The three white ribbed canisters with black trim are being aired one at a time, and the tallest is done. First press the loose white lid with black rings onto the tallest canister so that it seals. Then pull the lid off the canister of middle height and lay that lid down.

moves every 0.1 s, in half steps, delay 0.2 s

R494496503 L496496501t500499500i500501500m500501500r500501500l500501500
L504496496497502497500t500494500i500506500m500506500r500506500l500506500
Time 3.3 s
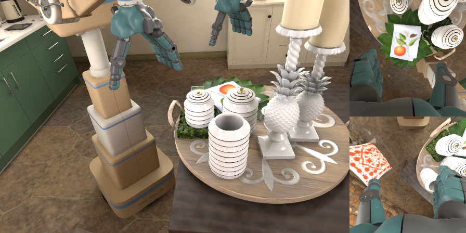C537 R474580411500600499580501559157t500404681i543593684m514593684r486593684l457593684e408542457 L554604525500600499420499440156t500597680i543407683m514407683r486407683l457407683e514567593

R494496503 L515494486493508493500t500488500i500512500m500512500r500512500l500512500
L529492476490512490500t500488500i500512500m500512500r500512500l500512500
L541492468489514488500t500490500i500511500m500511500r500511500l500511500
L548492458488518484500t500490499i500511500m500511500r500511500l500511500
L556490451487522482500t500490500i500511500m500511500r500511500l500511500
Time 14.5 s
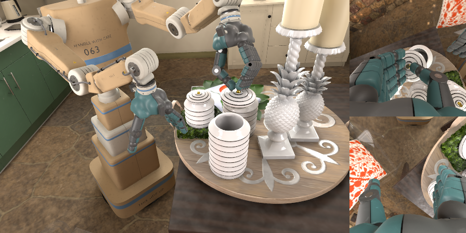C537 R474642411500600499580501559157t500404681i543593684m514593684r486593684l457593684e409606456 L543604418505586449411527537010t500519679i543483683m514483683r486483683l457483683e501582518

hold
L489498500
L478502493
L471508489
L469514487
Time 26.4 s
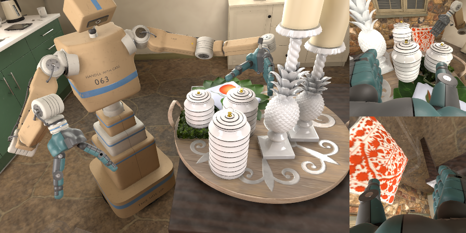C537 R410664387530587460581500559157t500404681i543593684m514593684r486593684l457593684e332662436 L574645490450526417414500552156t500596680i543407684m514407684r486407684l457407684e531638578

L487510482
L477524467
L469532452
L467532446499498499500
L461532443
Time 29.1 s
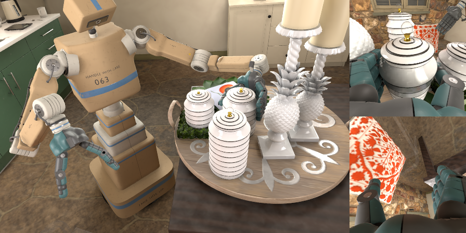C537 R413664388532586461580498560157t500407681i543590684m514590684r486590684l457590684e334662436 L559660464451526417414500551136t500583680i543421683m514421683r486421683l457421683e525651569

R577450530511492482500t500510499i500489499m500489499r500489499l500489499 L502408547500502500500
R581448531511490482500t500510499i500490499m500490499r500490499l500490499 L493414542500504500500
R581448531509490481500t500511500i500489500m500489500r500489500l500489500 L478422520499506499500
R578448531511490482500t500511500i500488500m500488500r500488500l500488500 L464430476
R577446530509492483500t500511500i500488500m500488500r500488500l500488500 L456438437
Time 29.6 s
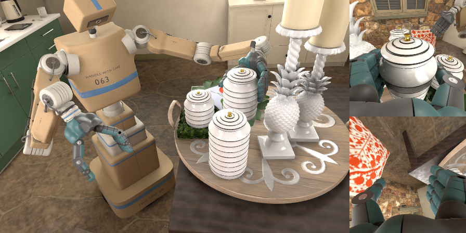C537 R434651396549582470573480566120t500424681i543570683m514570683r486570683l457570683e351660433 L560639472450526418415500552136t500583680i543421683m514421683r486421683l457421683e529643575

R578448531510492485500t500511500i500488500m500488500r500488500l500488500 L452452422500498500500
R579448536509492486500t500511500i500488500m500488500r500488500l500488500 L455464427504494499500
R578446540508492488500t500511500i500488500m500488500r500488500l500488500 L466484455510494488500
R576444541508494488500t500511500i500488500m500488500r500488500l500488500 L477502481516496477500
R578446543509494489500t500511500i500488500m500488500r500488500l500488500 L489510497520496471500
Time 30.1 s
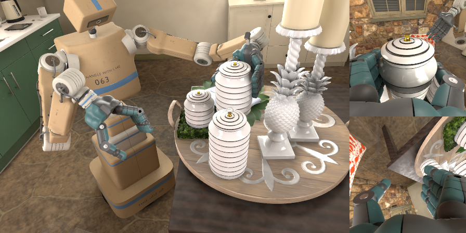C537 R457638404561577483564464568089t500438681i543552684m514552684r486552684l457552684e372655433 L550626458450529418415500552136t500583680i543421683m514421683r486421683l457421683e529641565

R576446541510494490500t500511500i500488500m500488500r500488500l500488500 L496506498517496471500
R576446541509494492500t500512500i500488500m500488500r500488500l500488500 L500498500514496474500
R573446541507494490500t500512500i500489500m500489500r500489500l500489500 L501494501512496478500
R573444544507494490500t500512500i500495500m500495500r500495500l500495500 L501492504509496483500
R570442544507496493500t500513500i500496500m500496500r500496500l500496500 L500492503506498489500
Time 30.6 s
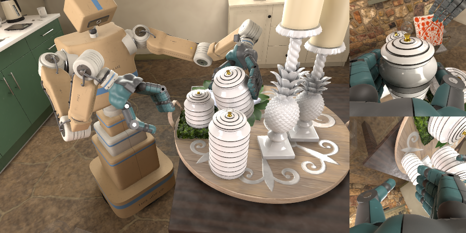C537 R478625415568573492557454568060t500451681i543536684m514536684r486536684l457536684e392645438 L548629454461550423414511550136t500583680i543421683m514421683r486421683l457421683e528639561

R570438547507496493500t500509500i500499500m500499500r500499500l500499500 L500490503503498494500
R568438547509496492500t500507498i500495499m500495499r500495499l500495499
R566440548509496492500t500503500i500499500m500499500r500499500l500499500 L497492503501500499500
R565442549509496492500t500504499i500499500m500499500r500499500l500499500
R567446549506496492500t500512497i500496499m500496499r500496499l500496499
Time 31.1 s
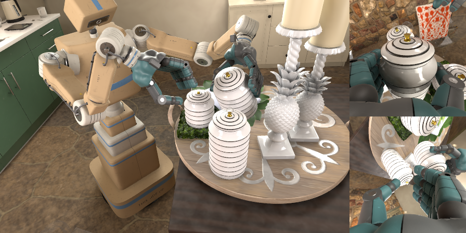C537 R501609428572569502550445567035t500466681i543527683m514527683r486527683l457527683e408631444 L549630454469559425414517549136t500583680i543421683m514421683r486421683l457422683e528637559

R567452549506496492500t500502500i500501500m500501500r500501500l500501500
R563468542506498495500t500503500i500499500m500499500r500499500l500499500
R555486533504500496500t500498501i500502500m500502500r500502500l500502500
R540502520502500496500 L497490503
R525510509i500501500m500501500r500501500l500501500
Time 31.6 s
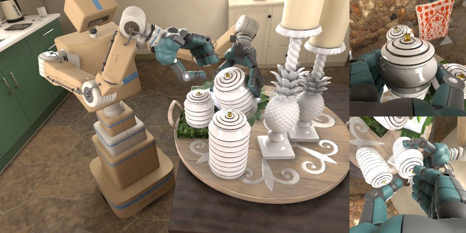C537 R520597442575565510545439565027t500472679i543525683m514525683r486525683l457525683e419617452 L549630454469559426415517549136t500583680i543421683m514421683r486421683l457422683e528637558

R508508503
hold
L496490504
R496496501501500499500
hold
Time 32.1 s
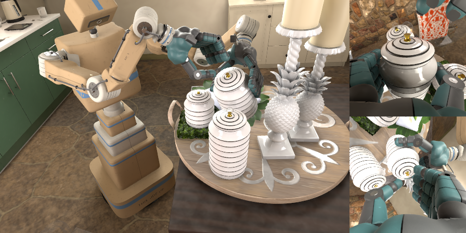C537 R528598445576564510544438564029t500471680i543526683m514526683r486526683l457526683e422616456 L549630454469559426415517549136t500583680i543421683m514421683r486421683l457422683e528637558

hold
R504502502
R511510503
R518516505
R521518505
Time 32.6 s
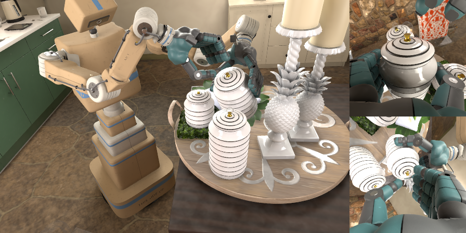C537 R528599445576564510544437564029t500471680i543526683m514526683r486526683l457526683e422616456 L549630455469559426415517549136t500583680i543421683m514421683r486421683l457422683e528637559

R522516507
R520516506t500502500i500498500m500498500r500498500l500498500
R514512506t500507500i500493500m500493500r500493500l500493500
R508508503t500511500i500489500m500489500r500489500l500489500
R503504503t500505500i500497500m500497500r500497500l500497500
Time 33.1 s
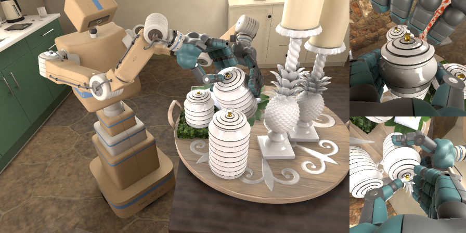C537 R535604445576564510544437564029t500471680i543525683m514525683r486525683l457525683e425616459 L549630455469559426415517549136t500583680i543421683m514421683r486421683l457422683e528637558

R500500503t500506498i500499499m500499499r500499499l500499499
Rt500515494i500496498m500496498r500496498l500496498
Rt500524488i500491496m500490496r500490496l500491496
R496498504t500523488i500490496m500490496r500490496l500490496
Rt500523489i500489496m500488496r500488496l500489496
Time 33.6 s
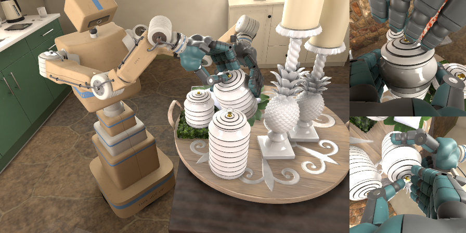C537 R538606446576564510544437564014t500480679i543519683m514519683r486519683l457519683e425616460 L549630455469559426415517549136t500583680i543421683m514421683r486421683l457422683e528637559

Rt500522490
hold
Ri500490497l500490497
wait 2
R494496503
R493492501 L496492501
R493488501 L497492503
R492486500t500520491i500491497m500490496r500490496l500491497 L498494504
R490482498t500522490i500490497m500489496r500489496l500490497 L500496506
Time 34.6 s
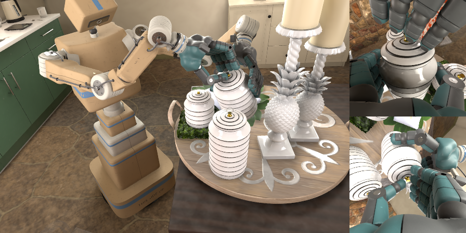C537 R538606446576564510544437564010t500482678i543518682m514518682r486518682l457518682e425616460 L549630455469559426415517549136t500583680i543422683m514421683r486421683l457422683e528637559

R489478497 L500500506
R487472495 L500502506
R486470494 L500504506
R485474495 L500500506
R486478494t500518492i500492497m500491496r500491496l500492497 L498496504
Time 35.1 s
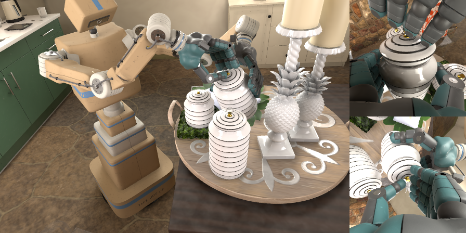C537 R537604445576564511544437564010t500481678i543517683m514517683r486517683l457517683e425614460 L549630455469559426415517549136t500583680i543422683m514421683r486421683l457422683e528637559

R482478487t500516494i500493498m500492497r500492497l500493498 L498496504
R480480481t500518492i500492497m500491496r500491496l500492497 L498496504
R483488488t500521491i500491497m500489496r500489496l500491497
Rt500523489i500490496l500490496
R494496503
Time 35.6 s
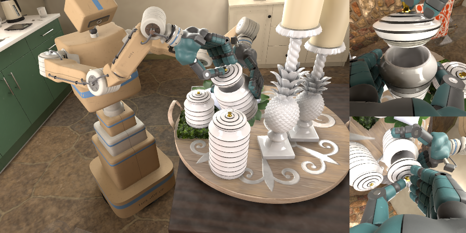C537 R534598442576564510544437564011t500481678i543517683m514517683r486517683l457517683e423610457 L550632455469559426415517549136t500583680i543422683m514421683r486421683l457422683e528638560

hold
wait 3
R493496504
hold
hold
hold
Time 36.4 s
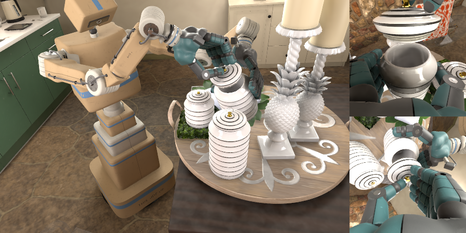C537 R533598441576564510544437564010t500481678i543517683m514517683r486517683l457517683e423610457 L550632455469559426415517549136t500583680i543422683m514421683r486421683l457422683e528638560

R485488492494500503500 L493494501497502503500
R475482479488502505500 L490498498493502510500
R467484468484502512500t500522490m500488495r500488495 L487500495491504517500
R463496463481502518500 L487498495489504521500
R455502454478504523500 L490496498486506524500
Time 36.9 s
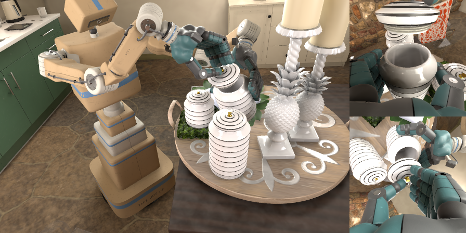C537 R530596437574567506547442567010t500481678i543517683m514517683r486517683l457517683e422608456 L549633455465555424414514550136t500583680i543422683m514421683r486421683l457422683e528639560

R445508447475506526500 L498496504484506523500
R439512440476510527500 L514504527484506518500
R435518432482512528500 L529518552487506509500
R436524425489516521500 L543530561491502508500
R438530421497520511500 L542538551494498511500
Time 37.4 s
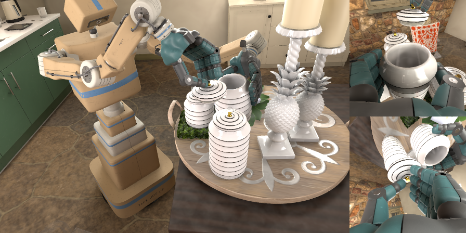C537 R519599424559580489559467573010t500481678i543517683m514517683r486517683l457517682e421600456 L549634456452537421416504554136t500583680i543422683m514421683r486421683l457422683e528643563

R447544416503522503500 L530552524494496511500
R455554416507522496500 L516560499494496508500
R462566424506518495500 L503556492497496506500
R466574434503514497500 L496542498
R472580449501510501500 L494530505
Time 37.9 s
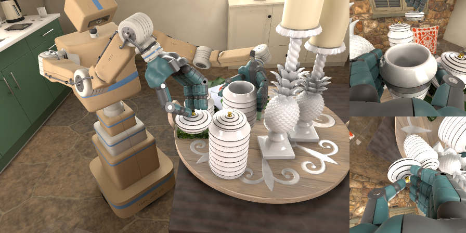C537 R504611399548585478575473560010t500481678i543517683m514517683r486517683l457517682e416605449 L559650464450527418415500552136t500583680i543421683m514421683r486421683l457422683e527647569

R478586458498506504500 L495524507
R484594463498504504500 L497516503
R490598463498506504500 L496510501
R494598467500508503500 L496502501
R498598472500510500500 L494500503
